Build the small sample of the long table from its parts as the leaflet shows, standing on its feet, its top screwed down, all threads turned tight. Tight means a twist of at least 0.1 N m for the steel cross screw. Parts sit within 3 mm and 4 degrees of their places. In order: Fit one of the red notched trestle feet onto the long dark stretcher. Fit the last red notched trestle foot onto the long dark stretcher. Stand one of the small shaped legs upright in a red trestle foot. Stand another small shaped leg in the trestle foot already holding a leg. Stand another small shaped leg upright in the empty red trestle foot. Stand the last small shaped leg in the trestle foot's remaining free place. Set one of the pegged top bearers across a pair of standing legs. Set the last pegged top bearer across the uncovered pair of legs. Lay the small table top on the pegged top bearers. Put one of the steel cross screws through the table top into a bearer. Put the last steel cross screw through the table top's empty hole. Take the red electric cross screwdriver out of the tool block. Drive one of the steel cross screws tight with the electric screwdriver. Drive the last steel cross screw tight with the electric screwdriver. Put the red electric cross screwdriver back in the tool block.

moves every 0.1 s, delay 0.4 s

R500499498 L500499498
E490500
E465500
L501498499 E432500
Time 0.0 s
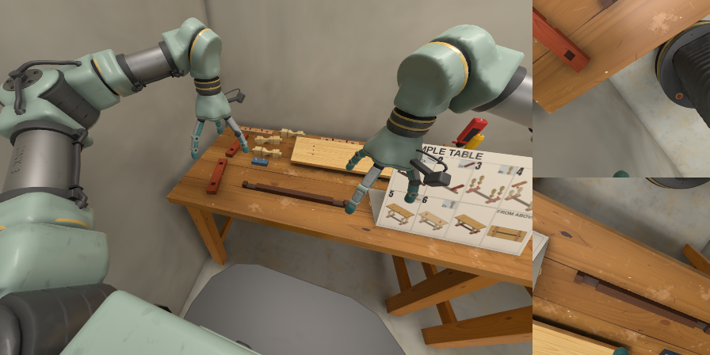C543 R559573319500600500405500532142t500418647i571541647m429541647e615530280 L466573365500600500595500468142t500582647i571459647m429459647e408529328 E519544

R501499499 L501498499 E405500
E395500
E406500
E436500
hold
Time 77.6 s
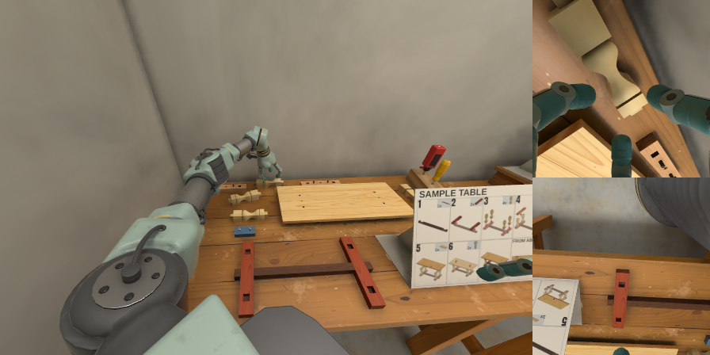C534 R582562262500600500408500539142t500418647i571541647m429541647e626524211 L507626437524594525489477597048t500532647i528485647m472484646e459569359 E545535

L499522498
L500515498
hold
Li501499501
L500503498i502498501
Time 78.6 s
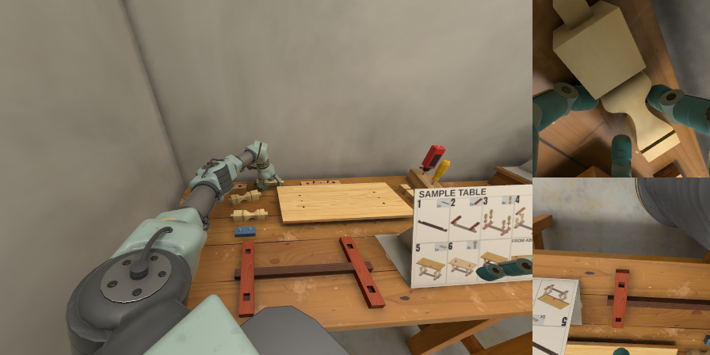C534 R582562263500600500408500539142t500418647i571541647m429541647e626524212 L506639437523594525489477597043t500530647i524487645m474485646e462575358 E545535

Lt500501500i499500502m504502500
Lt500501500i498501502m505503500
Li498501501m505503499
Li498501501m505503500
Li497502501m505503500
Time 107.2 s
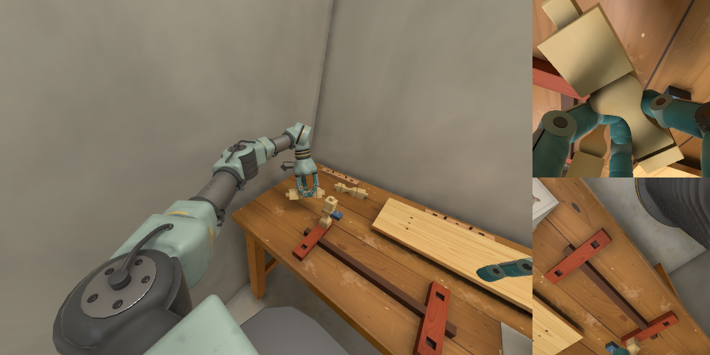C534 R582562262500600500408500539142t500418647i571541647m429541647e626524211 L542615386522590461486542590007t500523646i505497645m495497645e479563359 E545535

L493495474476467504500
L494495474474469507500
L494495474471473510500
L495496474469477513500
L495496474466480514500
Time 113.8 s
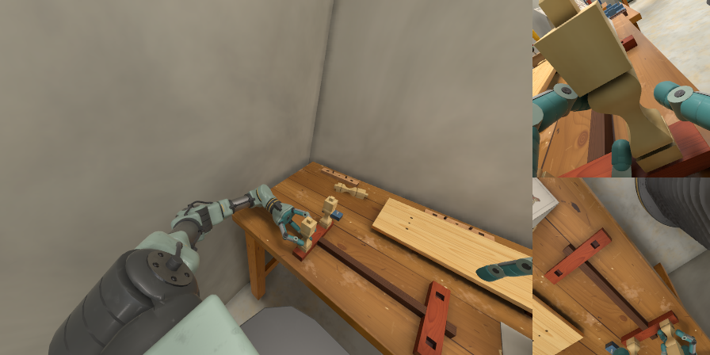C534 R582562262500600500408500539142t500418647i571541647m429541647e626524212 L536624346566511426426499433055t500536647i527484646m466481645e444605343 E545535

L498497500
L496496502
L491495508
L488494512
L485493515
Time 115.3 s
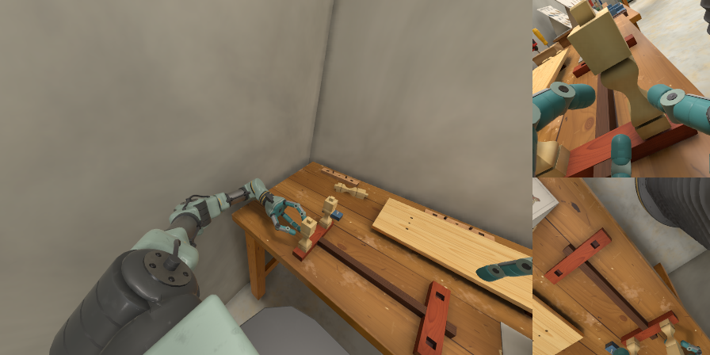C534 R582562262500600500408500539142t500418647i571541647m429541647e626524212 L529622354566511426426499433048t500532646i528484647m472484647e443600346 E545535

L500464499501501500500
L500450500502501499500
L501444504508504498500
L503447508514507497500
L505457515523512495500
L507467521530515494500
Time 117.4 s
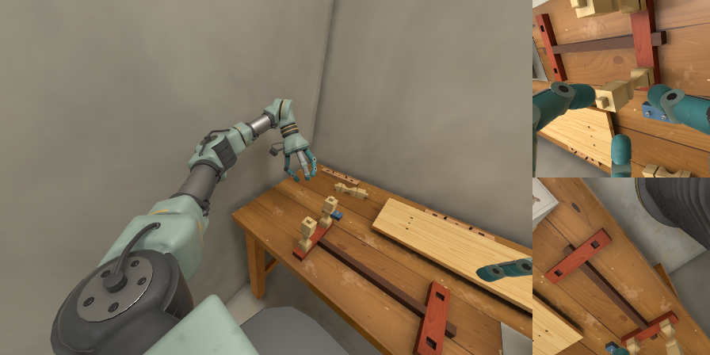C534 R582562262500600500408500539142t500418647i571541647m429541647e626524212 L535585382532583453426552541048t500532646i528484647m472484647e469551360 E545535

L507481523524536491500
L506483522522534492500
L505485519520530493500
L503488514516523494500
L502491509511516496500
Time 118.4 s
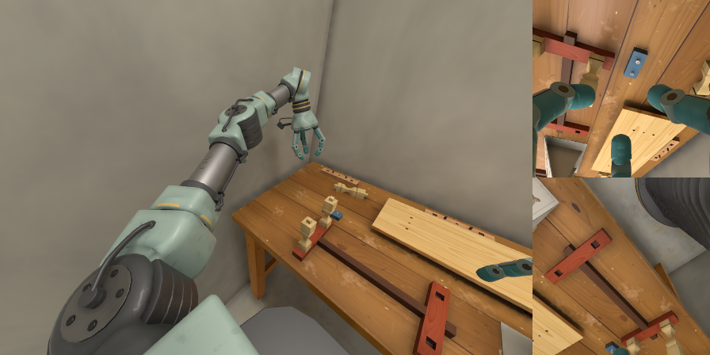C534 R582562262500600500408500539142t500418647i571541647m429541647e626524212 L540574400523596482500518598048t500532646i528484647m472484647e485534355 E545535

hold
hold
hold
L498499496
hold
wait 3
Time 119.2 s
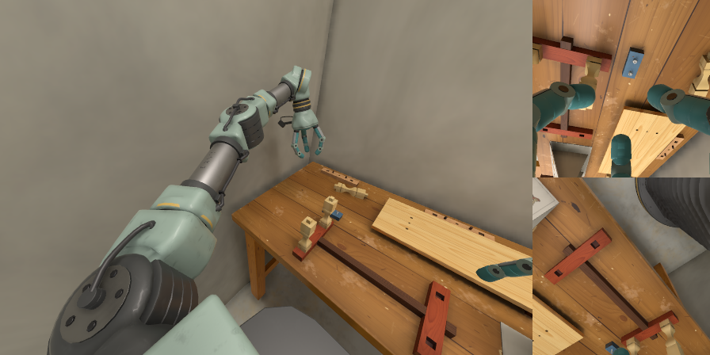C534 R582562262500600500408500539142t500418647i571541647m429541647e626524211 L540574401523596483503517599048t500532646i528484647m472484647e485534355 E545535

B500500499
B502500493
B506499481
B510498468
L503500498 B513498455
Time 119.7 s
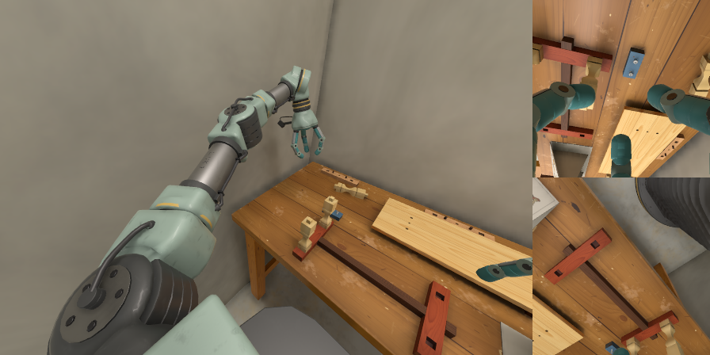C534 R582562262500600500408500539142t500418647i571541647m429541647e626524211 L540574401524596483503517599048t500532646i528484647m472484647e484534356 E545535

B517497444
B520496436
R500499498 B521496430
B522496425
B523495423
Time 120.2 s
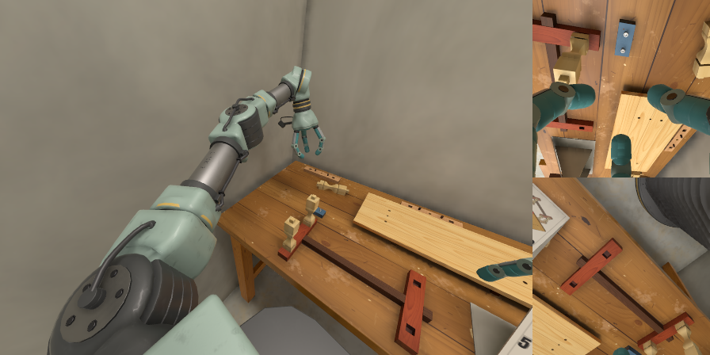C534 R583563262500600500408500539142t500418647i571541647m429541647e626524211 L541574401524596483503517599048t500532646i528484647m472484647e486534356 E545535

B523495425
B521496430
B519497436
B516497444
B513497455
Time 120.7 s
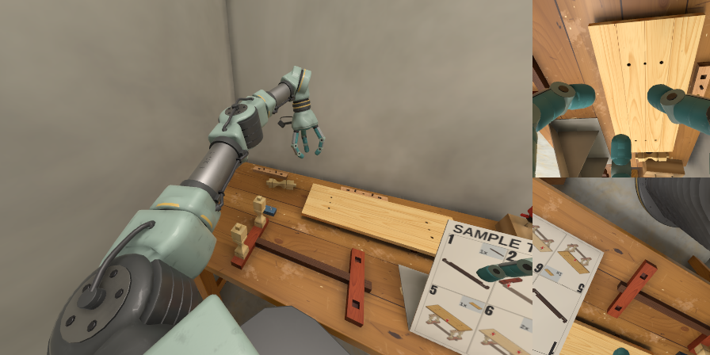C534 R582562262500600500408500539142t500418647i571541647m429541647e626524211 L540574401523596483503517599048t500532646i528484647m472484647e485534355 E545535

B510498468
B506499481
hold
B500500499
B501500499
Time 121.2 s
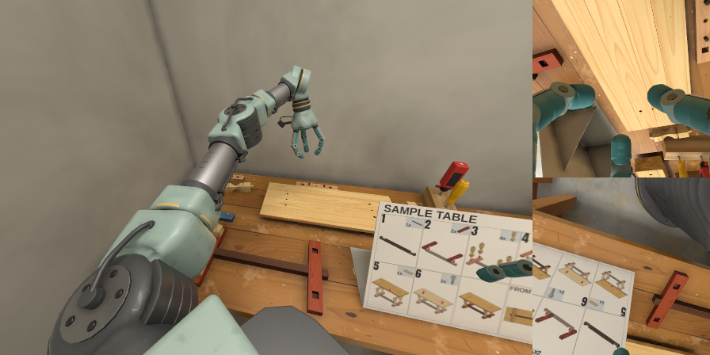C534 R582563262500600500408500539142t500418647i571541647m429541647e625524212 L540573401523596483503517599048t500532646i528484647m472484647e482534355 E545535

B501500496
B502500494
B502500493
B503500492
B503500490
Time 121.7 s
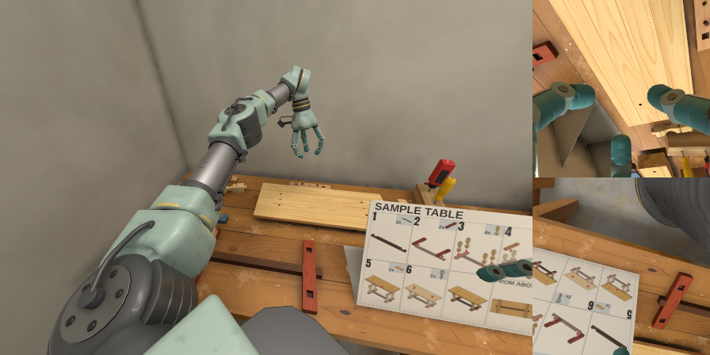C534 R582562262500600500408500539142t500418647i571541647m429541647e626524212 L540574401524596483503517599048t500532646i528484647m472484647e485534356 E545535

B503499489
B503499488
B504500486
B505500485
B505499485
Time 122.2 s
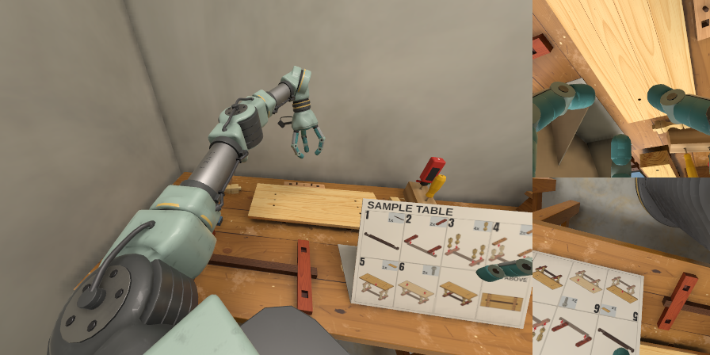C534 R582563262500600500408500539142t500418647i571541647m429541647e626524211 L540574401523596483503517599048t500532646i528484647m472484647e485534355 E545535

B505499484
B505499483
B505499483
B505499483
B505499482
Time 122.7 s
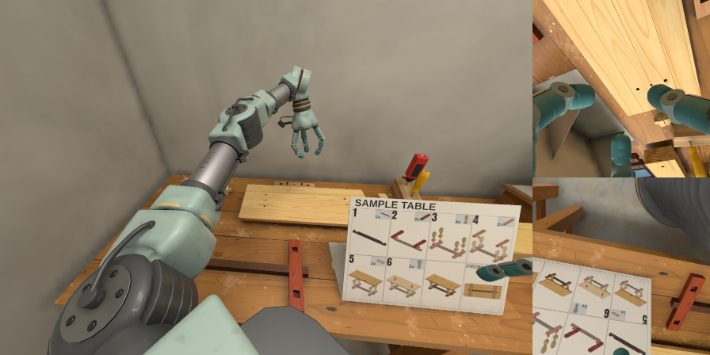C534 R582563262500600500408500539142t500418647i571541647m429541647e626524212 L540574401523596483503517599048t500532646i528484647m472484647e484534355 E545535

B506499482
B506500482
B505500482
B505499482
B505499483
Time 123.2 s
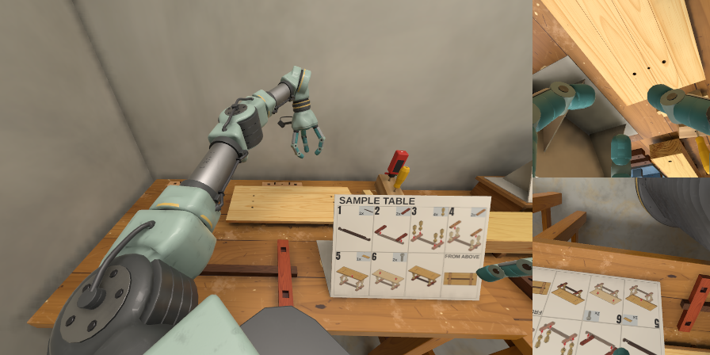C534 R582562262500600500408500539142t500418647i571541647m429541647e626524212 L540574401524596483503517599048t500532646i528484647m472484647e485534356 E545535

B505499484
B505499485
B505499485
B504500486
B504500487
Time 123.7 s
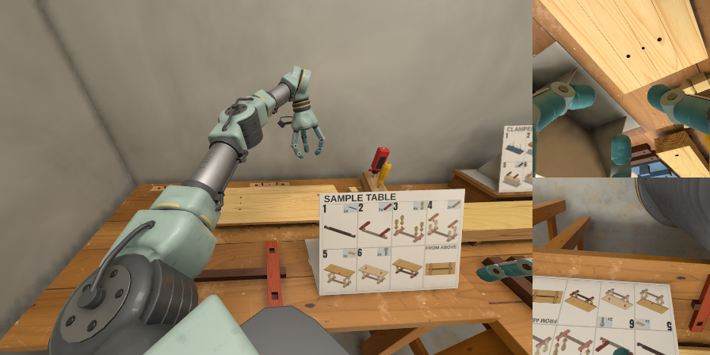C534 R582562262500600500408500539142t500418647i571541647m429541647e626524212 L540574401523596483503517599048t500532646i528484647m472484647e484534355 E545535

B503500489
B498499507
R499499500 L499500498 B495499516
B496499516
hold
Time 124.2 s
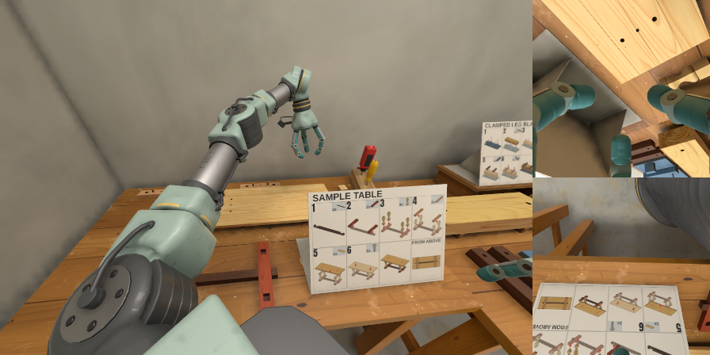C534 R582563262500600500408500539142t500418647i571541647m429541647e625524212 L540573401523596483503517599048t500532646i528484647m472484647e484534356 E545535

hold
hold
hold
hold
hold
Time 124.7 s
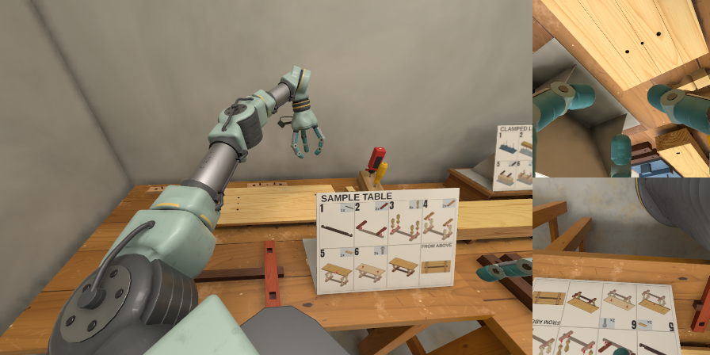C534 R582562263500600500408500539142t500418647i571541647m429541647e626524212 L540574401524596483503517599048t500532646i528484647m472484647e485534356 E545535

hold
hold
hold
hold
hold
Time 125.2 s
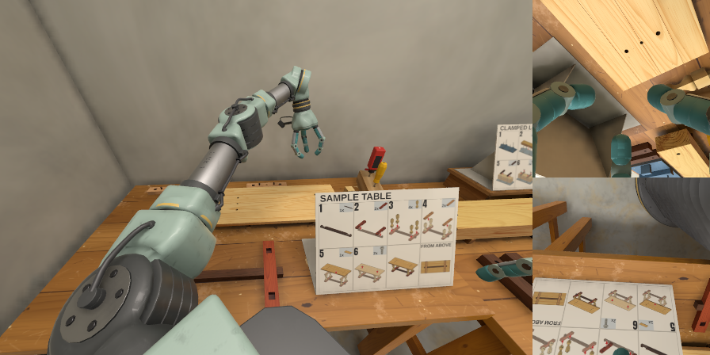C534 R582562262500600500408500539142t500418647i571541647m429541647e626524212 L540574401524596483503517599048t500532646i528484647m472484647e485534356 E545535

hold
hold
hold
L495500498501502499500
L489503500503505498500
L473510506507513494500
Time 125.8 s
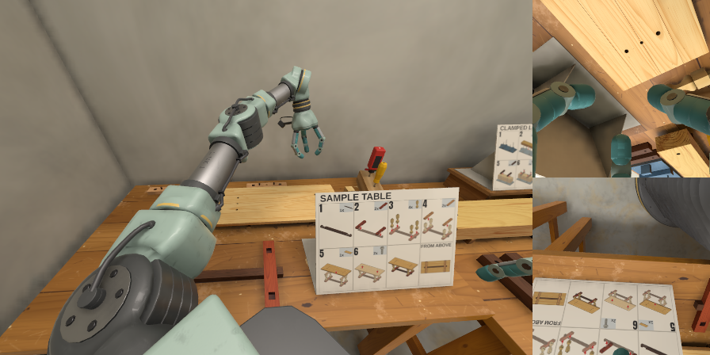C534 R582562262500600500408500539142t500418647i571541647m429541647e626524212 L540574401523596483503517599048t500532646i528484647m472484647e485534356 E545535

L458517512511521491500
L445522516515527489500
L442523517516529489500
L450520514515525490500
L463514510511519493500
L479508505507512496500
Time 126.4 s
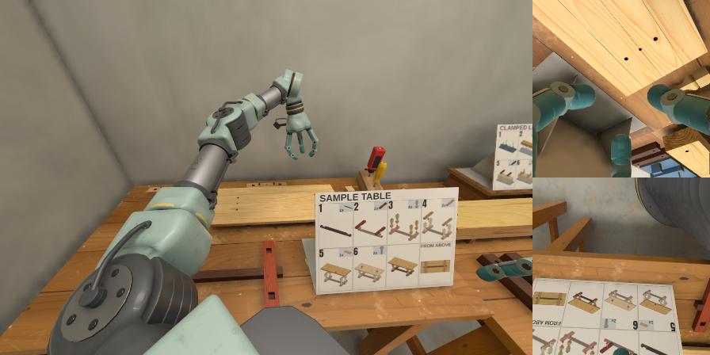C534 R582563262500600500408500539142t500418647i571541647m429541647e625524212 L531578404527595487519508598048t500532646i528484647m472484647e468540359 E545535

hold
L497500499
hold
hold
hold
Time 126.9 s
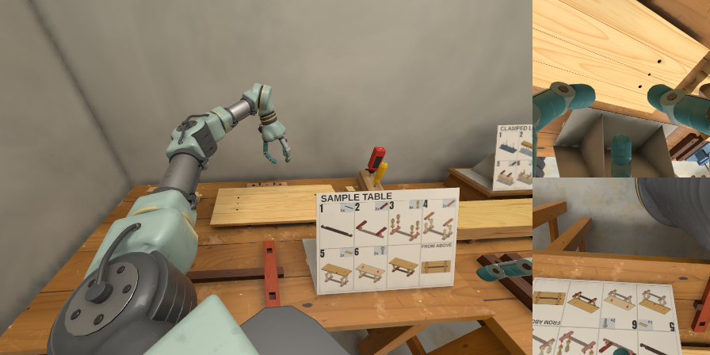C534 R582562262500600500408500539142t500418647i571541647m429541647e626524211 L516585409535594493546489588048t500532646i528484647m472484647e452545359 E545535

hold
hold
L501498499
hold
hold
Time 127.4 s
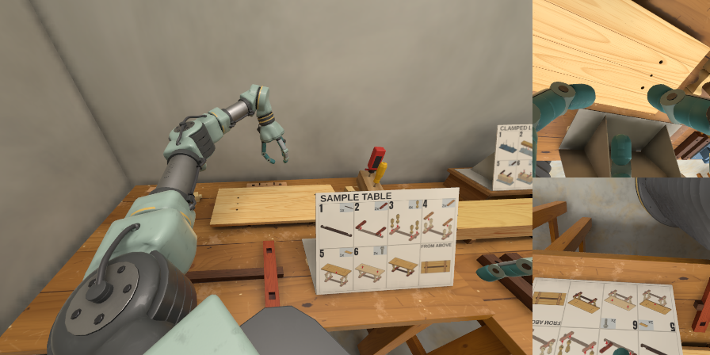C534 R582562262500600500408500539142t500418647i571541647m429541647e626524211 L515585410535593494547489588048t500532646i528484647m472484647e452546359 E545535

hold
L500498498
Le504496500
Le503492499
Le503487499
Le502486498
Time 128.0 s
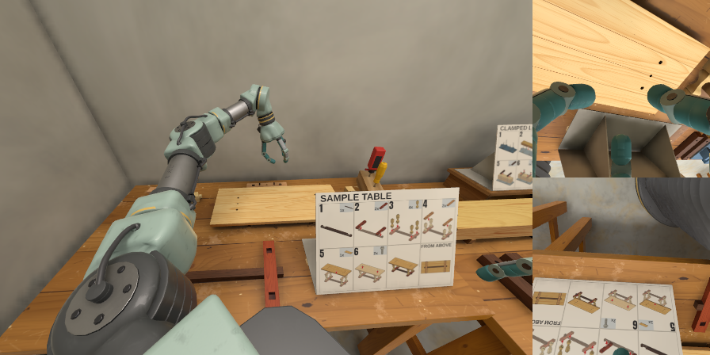C534 R582563262500600500408500539142t500418647i571541647m429541647e626524211 L515585410535594494547489588048t500532646i528484647m472484647e452545359 E545535

Le503484498
Le503486498
Le504486498
Le504485497
Le506483497
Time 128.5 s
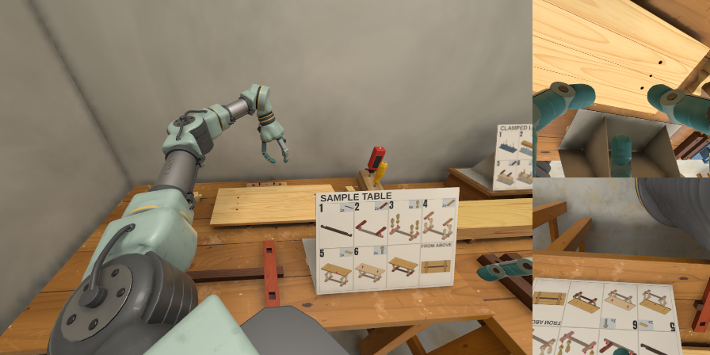C534 R582562262500600500408500539142t500418647i571541647m429541647e626524211 L515585410535594494547489588048t500532646i528484647m472484647e452541358 E545535

hold
Le506490498
hold
hold
hold
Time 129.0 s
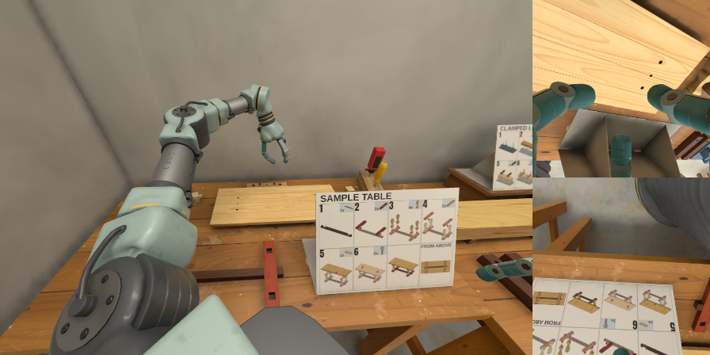C534 R582563262500600500408500539142t500418647i571541647m429541647e626524211 L515585410535594494547489588048t500532646i528484647m472484647e452535357 E545535

hold
hold
B501499498
B506497488
B514493472
L504499498500500500500 B521488456
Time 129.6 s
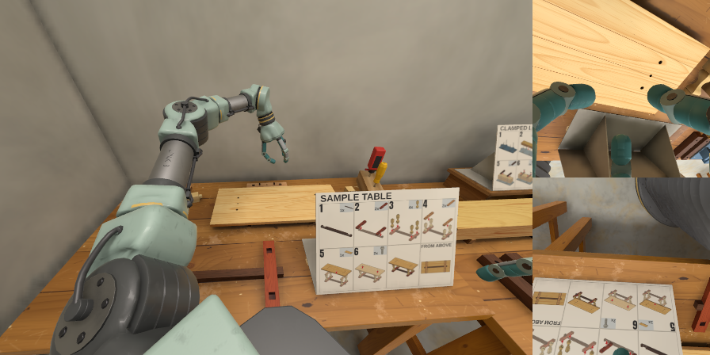C534 R582562262500600500408500539142t500418647i571541647m429541647e626524211 L515585410535593494547489588048t500532646i528484647m472484647e452533357 E545535

L506500499 B527483444
B531481436
B533480431
B533479431
B531481435
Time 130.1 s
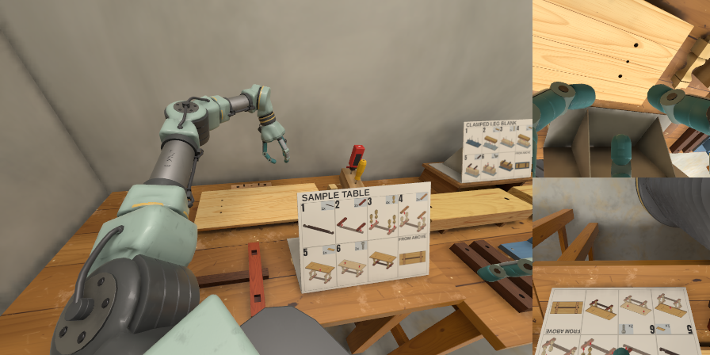C534 R584562262500600500408500539142t500418647i571541647m429541647e628524210 L517585410535593493547488588048t500532646i528484647m472484647e455533357 E545535

B527484444
B521488456
B513492472
B506496488
hold
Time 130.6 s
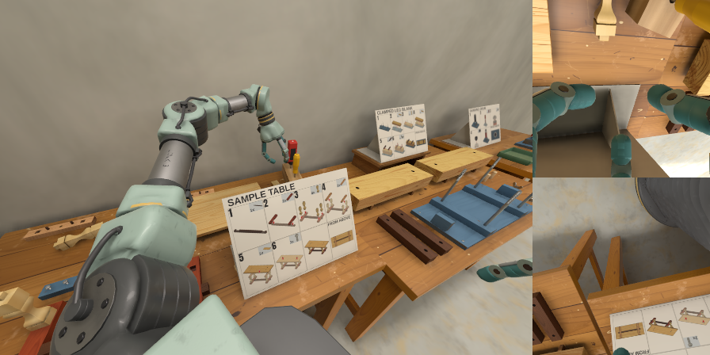C534 R582563262500600500408500539142t500418647i571541647m429541647e624524213 L515585409535593493547489588048t500532646i528484647m472484647e447533355 E545535

hold
hold
hold
hold
hold
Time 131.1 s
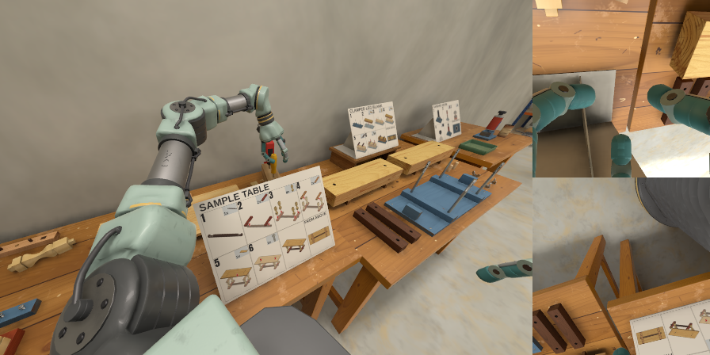C534 R582562262500600500408500539142t500418647i571541647m429541647e626524212 L515585410535593494547488588048t500532646i528484647m472484647e451533357 E545535

hold
hold
hold
hold
hold
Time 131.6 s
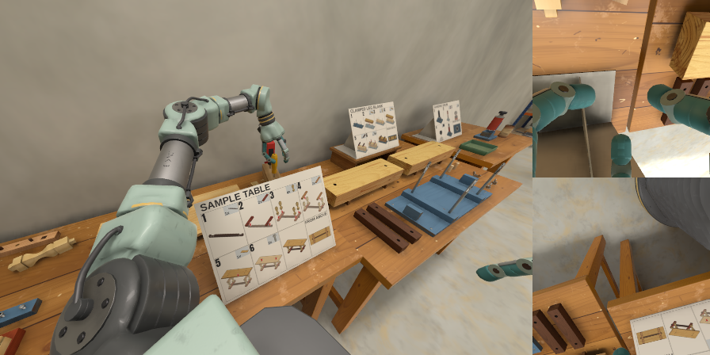C534 R582563262500600500408500539142t500418647i571541647m429541647e626524211 L515585410535593494547488588048t500532646i528484647m472484647e452533357 E545535

hold
L497502499501501500500
L493508500502503499500
L486520503505507498500
L479531505507511496500
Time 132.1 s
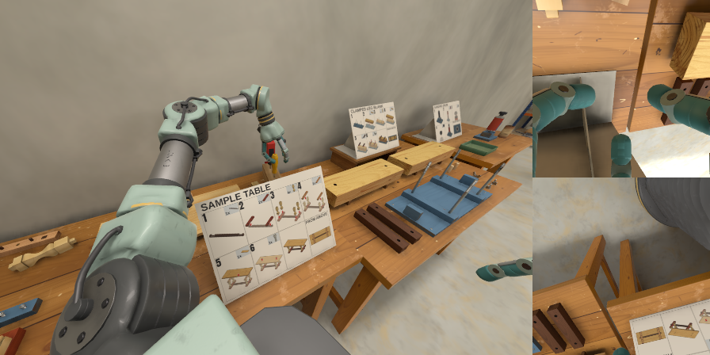C534 R582563262500600500408500539142t500418647i571541647m429541647e626524211 L515585410535593494547488588048t500532646i528484647m472484647e452533357 E545535

L472542508510515495500
L467549510512517495500
L465553511513518495500
L464555511513518495500
L463556511514518495500
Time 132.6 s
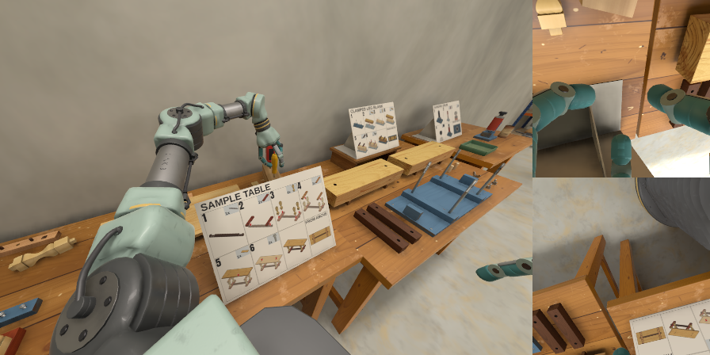C534 R582563262500600500408500539142t500418647i571541647m429541647e626524212 L508596412538592496557479580048t500532646i528484647m472484647e446539357 E545535

L464554510513517495500
L471541508511513496500
L481526505507509497500
hold
L496503499502502500500
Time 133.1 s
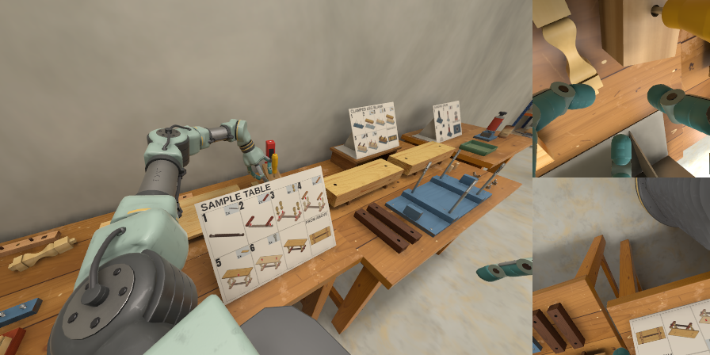C534 R582562262500600500408500539142t500418647i571541647m429541647e626524211 L496617417544590502571464560048t500532646i528484647m472484647e435551355 E545535

hold
L499499498
hold
hold
L500506499
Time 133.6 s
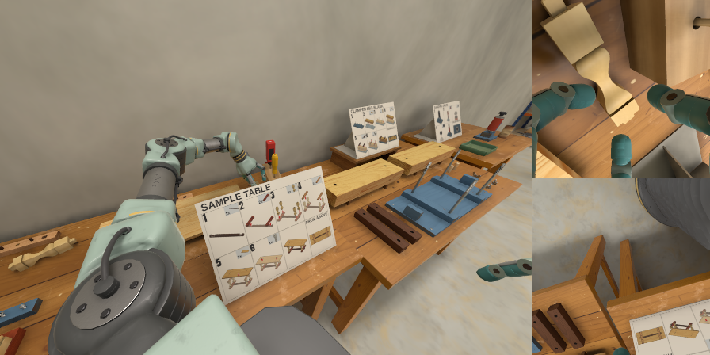C534 R583563262500600500408500539142t500418647i571541647m429541647e626524211 L491624419546589504575459552048t500532646i528484647m472484647e433555355 E545535

L500514499
L500524499
L500530499
L500531499
L500529499
L500521498
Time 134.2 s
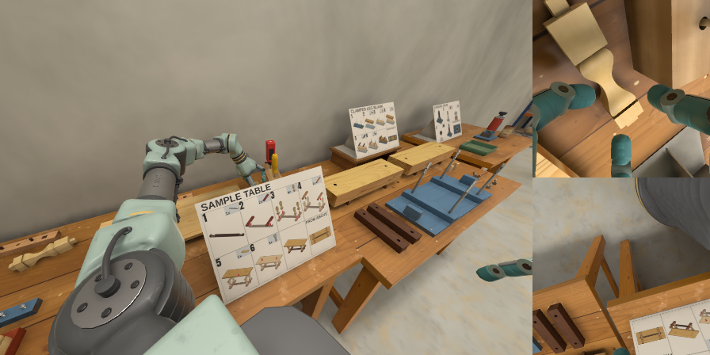C534 R583563262500600500408500539142t500418647i571541647m429541647e626524211 L491628419546589504575459552048t500532646i528484647m472484647e434557355 E545535

L500514498
hold
L501505497i502497502
Lt500496500i498499502m505503500
hold
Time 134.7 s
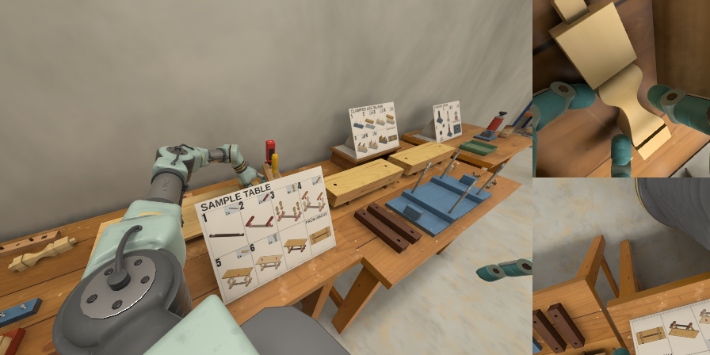C534 R582563262500600500408500539142t500418647i571541647m429541647e626524211 L491638420546589504575459552046t500532646i526487645m472484647e437562356 E545535

Lt500496500m505503500
L502502497t500501500i504496503m505503500
Lm505503500
Lm505504500
Lm505504500
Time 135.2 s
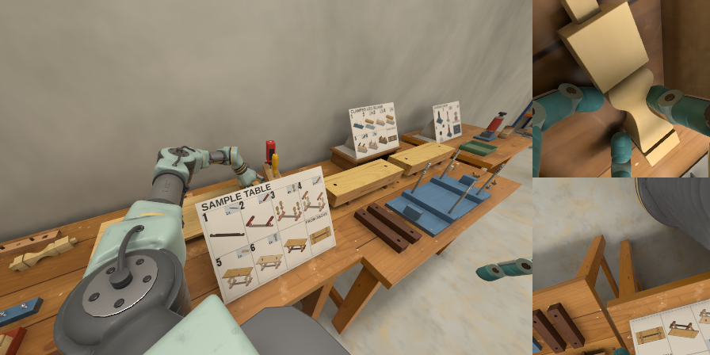C534 R583563263500600500408500539142t500418647i571541647m429541647e626524212 L491639420546589505575459552038t500530647i521490644m477486647e437563356 E545535

Lm505503500
Lm505503500
Lm505503500
Lm505503500
Lm505504500
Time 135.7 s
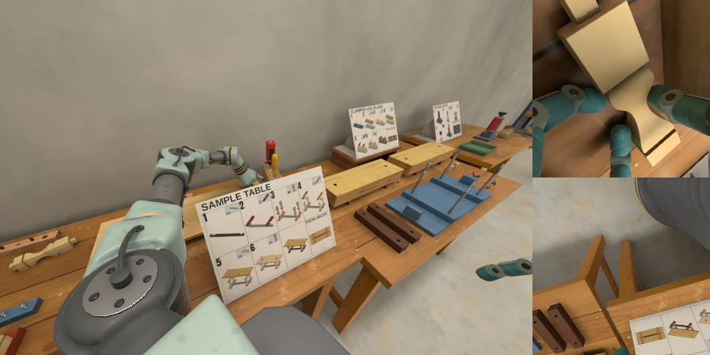C534 R583563263500600500408500539142t500418647i571541647m429541647e626524212 L491639420546589505575459552033t500531647i521490644m484490647e437563356 E545535

Lm505504499
Lm506504499
Lm505503500
Lt500490497i492503498m511506493
Lt500479492i480510490m521512482
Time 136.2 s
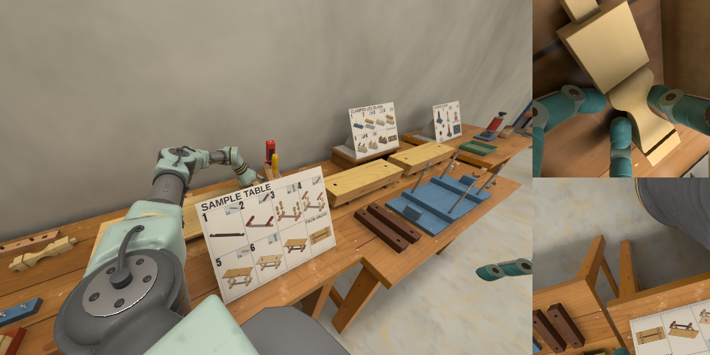C534 R583563263500600500408500539142t500418647i571541647m429541647e626524212 L491639420546589505575459552028t500531647i521490644m491495647e437563356 E545535

Lt500472487i471515482m527516473
L500497498t500479490i481510488m518514482
L499492498t500483493i486507493m515512488
L499484498t500484494i488506494m513511489
L500474498t500490497i494503498m507508495
